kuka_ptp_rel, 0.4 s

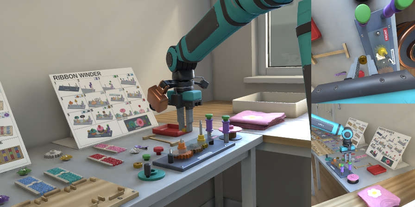R joints 22 4 107 0 69 -112, 629 -236 75, -1 -1 -100, -100 0 1, 22. Camera -60 538 311, 72 -68 -15, -69 -72 -6

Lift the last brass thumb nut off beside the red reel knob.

PTP_REL {A1 -2.60, A2 2.44, A3 1.93, A4 -0.07, A5 -4.47, A6 1.83}
GRIP(0.2)
